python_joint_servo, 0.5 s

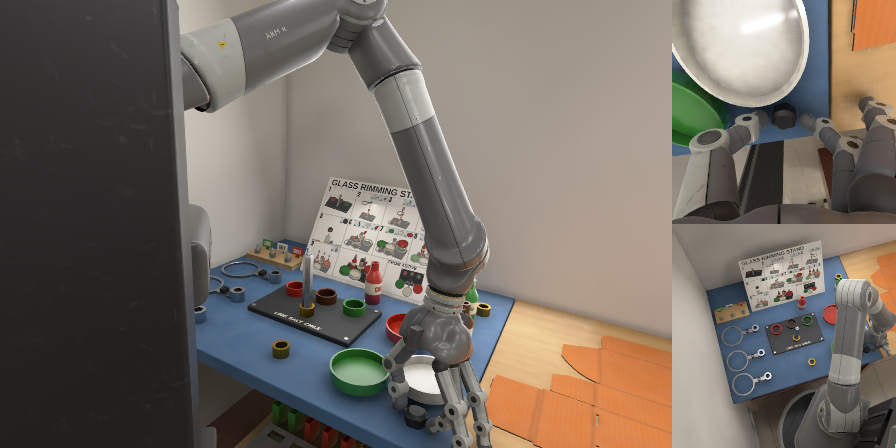R joints 64 57 -33 114 37 38 14, 18 -425 24, -7 16 -98, -89 -45 -1, 42, tips 0 -34 176, 30 103 171, 0 32 178, -30 106 171. Torso joints 883. Base. Camera -484 -128 499, 92 -26 -29, -26 -96 5
arm.servo_j([1.122, 1.000, -0.567, 1.984, 0.645, 0.669, 0.238])
arm.gripper.move(0.042)
arm.move_thumb(0.000, -0.034, 0.176)
arm.move_index(0.030, 0.103, 0.171)
arm.move_middle(0.000, 0.032, 0.178)
arm.move_ring(-0.030, 0.106, 0.171)
torso.move(0.883)
base.move(0.000, 0.000, 0.000)

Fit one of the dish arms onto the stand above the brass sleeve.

arm.servo_j([1.020, 0.874, -0.625, 2.071, 0.552, 0.698, 0.231])
arm.gripper.move(0.044)
arm.move_index(0.030, 0.125, 0.156)
arm.move_middle(0.000, 0.033, 0.178)
arm.move_ring(-0.030, 0.125, 0.156)
